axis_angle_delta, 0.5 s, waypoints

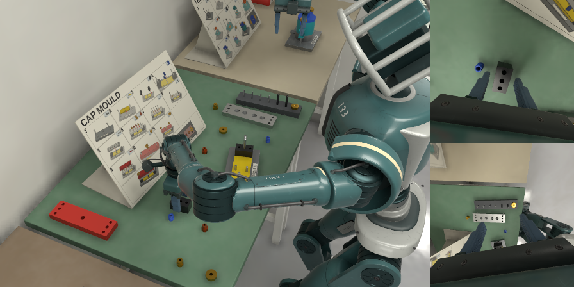R 379 -381 301, 0 0 -100, -97 -25 0, 70. L 491 212 33, -1 0 -100, 10 -100 0, 50. Base. Camera 61 967 1046, 29 -68 -68, -92 -40 1

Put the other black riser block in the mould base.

right position: 0.0 0.0 0.0
left position: 0.0 0.0 -0.9; rotation: -0.82 -0.57 0.00 0.5; gripper: 1.0
base: 0.0 0.0 0.0
